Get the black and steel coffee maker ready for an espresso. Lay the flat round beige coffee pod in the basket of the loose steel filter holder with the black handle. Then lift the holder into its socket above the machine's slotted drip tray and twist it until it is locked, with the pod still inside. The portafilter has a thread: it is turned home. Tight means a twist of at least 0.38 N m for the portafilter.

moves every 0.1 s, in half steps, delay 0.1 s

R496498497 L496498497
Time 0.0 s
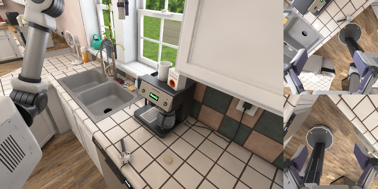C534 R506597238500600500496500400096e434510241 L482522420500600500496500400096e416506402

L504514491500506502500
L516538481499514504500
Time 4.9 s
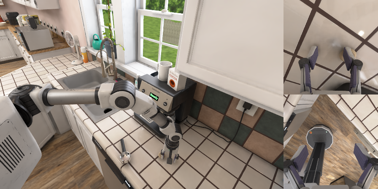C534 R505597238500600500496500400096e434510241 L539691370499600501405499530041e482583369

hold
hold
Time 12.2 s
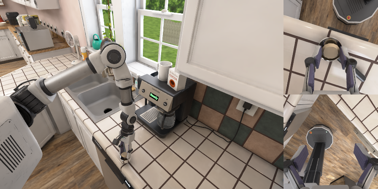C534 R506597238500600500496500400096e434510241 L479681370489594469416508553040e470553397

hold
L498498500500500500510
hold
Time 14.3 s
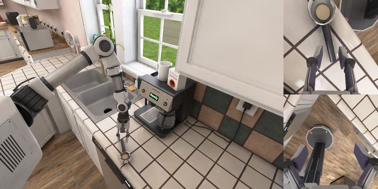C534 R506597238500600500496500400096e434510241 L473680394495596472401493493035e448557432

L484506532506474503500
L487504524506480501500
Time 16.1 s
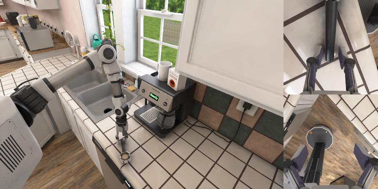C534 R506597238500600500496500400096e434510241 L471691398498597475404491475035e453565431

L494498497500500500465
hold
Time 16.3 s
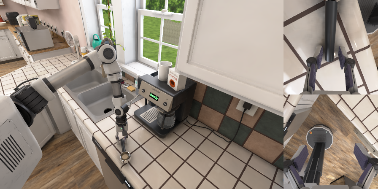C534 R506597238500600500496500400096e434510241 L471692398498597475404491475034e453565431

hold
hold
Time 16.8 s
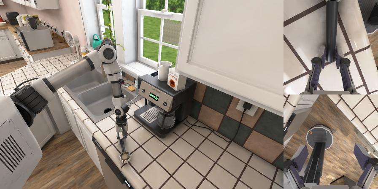C534 R506597238500600500496500400096e434510241 L471692398498597475404491475020e453565431

hold
L492496498
hold
L493496497
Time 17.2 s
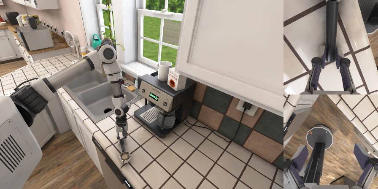C534 R506597238500600500496500400096e434510241 L470692398498597475404491475020e452565432

hold
hold
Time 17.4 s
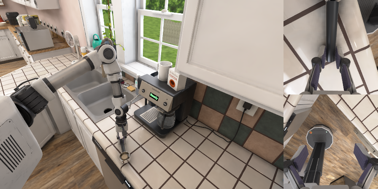C534 R506597238500600500496500400096e434510241 L470692398498597475404491475020e453565431

hold
L494478499500496500500
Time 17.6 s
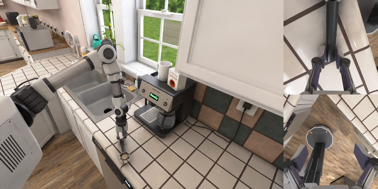C534 R506597238500600500496500400096e434510241 L470691398498597475404491475020e453565431

L494462499500488502500
L492458500499472504500
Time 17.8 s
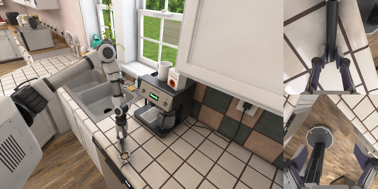C534 R507597238500600500496500400096e434510241 L471688398498597475405491471020e450563433

L489466502501460506500
L489472504500452508500
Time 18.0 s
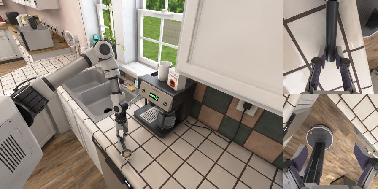C534 R506597238500600500496500400096e434510241 L470684399500597476412488455020e445561436

L491476504500450510500
L493480505500450510500
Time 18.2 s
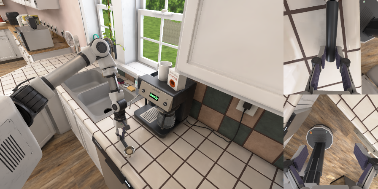C534 R506597238500600500496500400096e434510241 L469683399501597476419486443020e442561439

L495480505500450510500
L495480507502448509500
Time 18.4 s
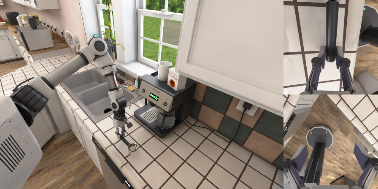C534 R507597238500600500496500400096e434510241 L470681401501597476435483426020e439561441

L496478509504448509500
L498478512505448507500
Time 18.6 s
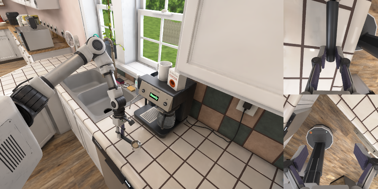C534 R506597238500600500496500400096e434510241 L470679402502598479450483415020e436560443

L502476513505446507500
L503476517507446507500
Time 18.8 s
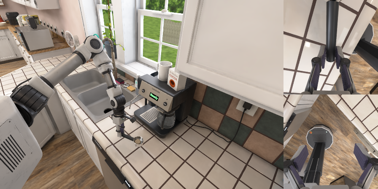C534 R506597238500600500496500400096e434510241 L470677403504598481463483408020e433560445

L506474522509444508500
L512472525511442506500
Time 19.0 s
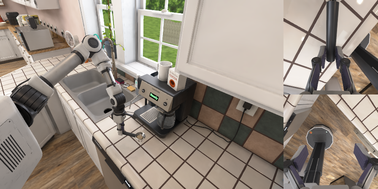C534 R506597238500600500496500400096e434510241 L471675406504599485483485403020e431559445

L515468527511442504500
L521466530509442504500
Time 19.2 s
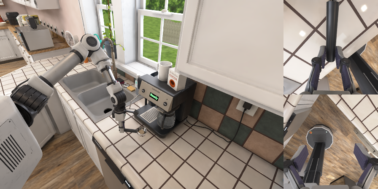C534 R506597238500600500496500400096e434510241 L472672408504599490504489401020e430558445

L524466533507442503500
L530468534507442503500
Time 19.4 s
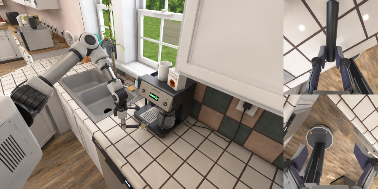C534 R506597238500600500496500400096e434510241 L475669412504600493525492403020e429556445

L536466533506442503500
L547466529504442499500
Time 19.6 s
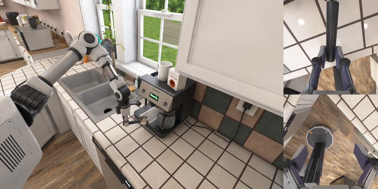C534 R506597238500600500496500400096e434510241 L479666416503600496544495411020e430554444

L556464529503442496500
L564464527503442494500
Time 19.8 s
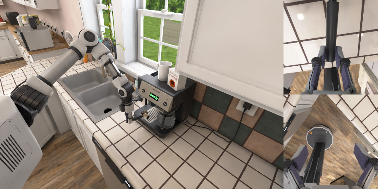C534 R506597238500600500496500400096e434510241 L486662420504600498566496425020e432551441

L572460526502444490500
L577458525504448489500
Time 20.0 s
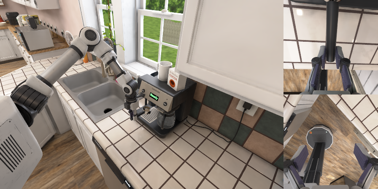C534 R506597238500600499496499400096e434510241 L492659422506600499577495436020e436548437

L573458522507454487500
L560462516508464489500
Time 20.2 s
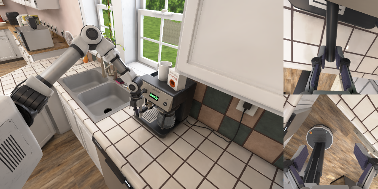C534 R506597238500600499496499400096e434510241 L500655424509600502586493450020e439545432

L547468509510476490500
L530476504509486494500
